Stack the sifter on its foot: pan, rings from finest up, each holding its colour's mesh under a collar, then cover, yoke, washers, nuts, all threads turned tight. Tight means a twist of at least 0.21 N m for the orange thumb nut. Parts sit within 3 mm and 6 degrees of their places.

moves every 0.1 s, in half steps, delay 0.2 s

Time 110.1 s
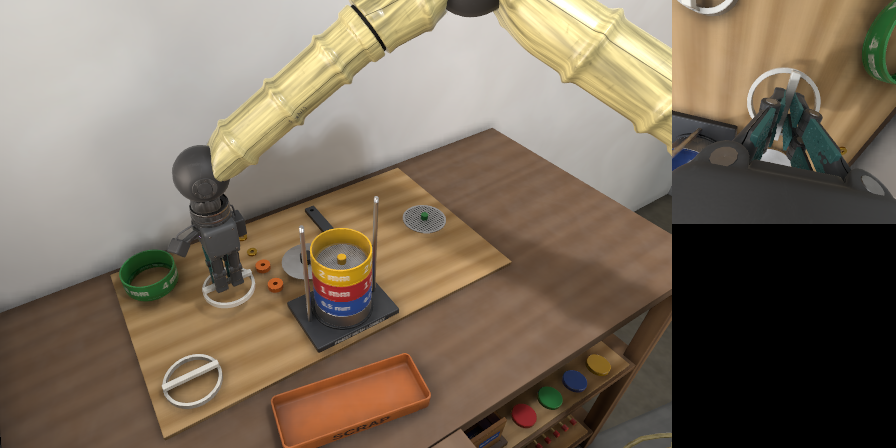C541 R447665409501600501449500586009e546547433

R528398495499498498500e546442508
R542400494
R553406493500498500500
R560410493500498500500
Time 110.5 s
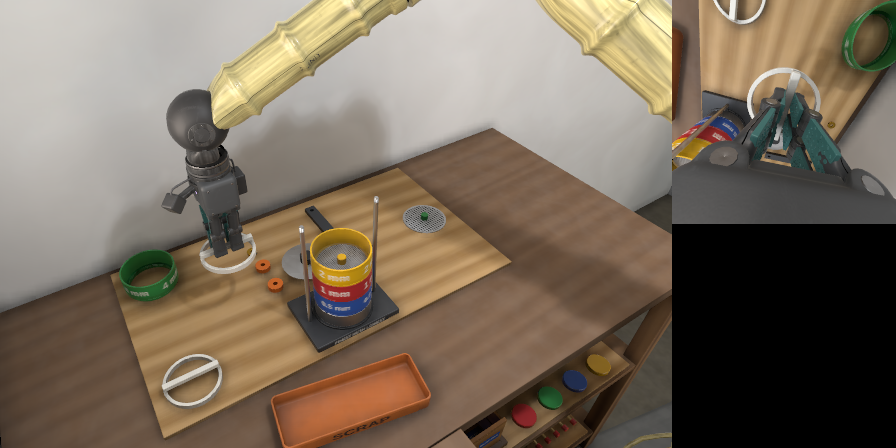C541 R451643408501600500448500586009e555534435

R568416490501498497500
R573422490501498497500e571446515
R579426488e575448515
R586432488499498498500e580454518
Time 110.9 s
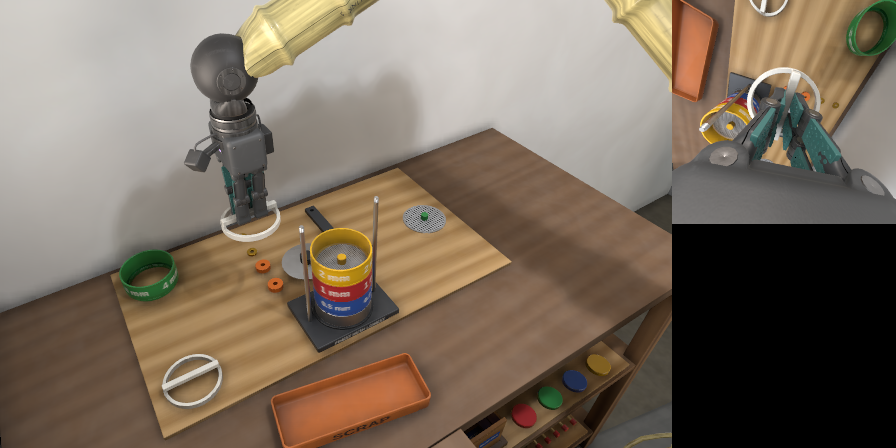C541 R465624406500600501447500585009e569521439

R591442489e581460520
R594452490501498497500e582464522
R593476488e573474523
R584508489501498497500e558488521
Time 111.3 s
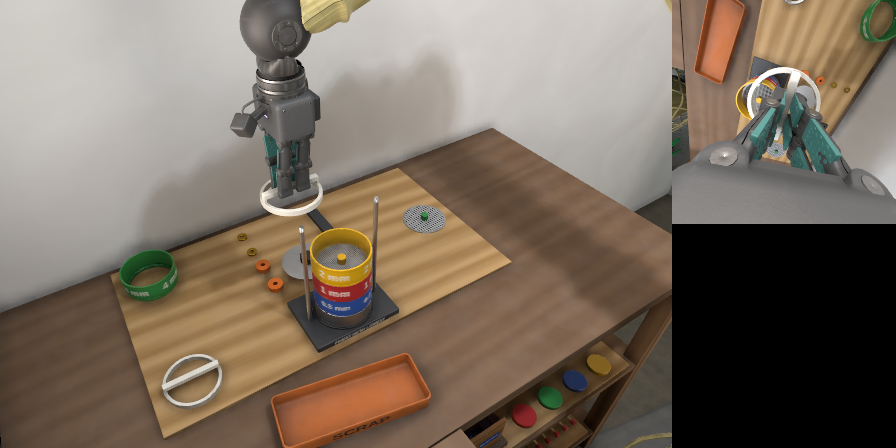C541 R484610404500600501446499584009e587511443

R560532493e533498516
R529540497499498498500e507506510
R508534497e493506504
R501518497
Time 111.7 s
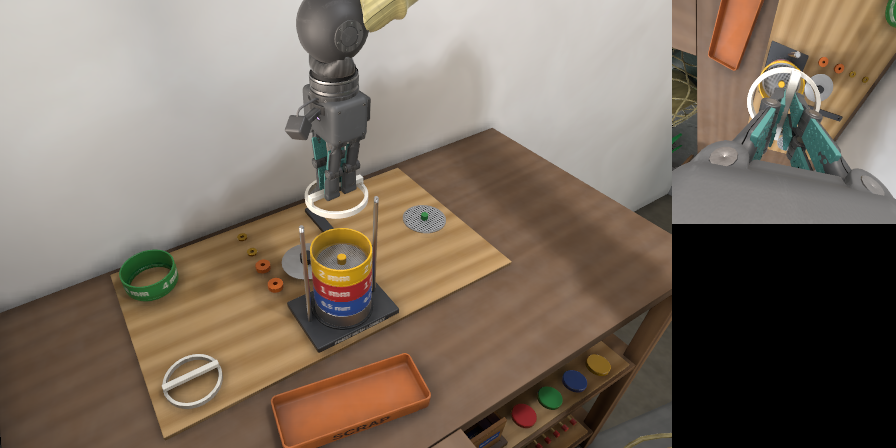C541 R499612403501600501445499583009e600507447

hold
R502500499
hold
hold
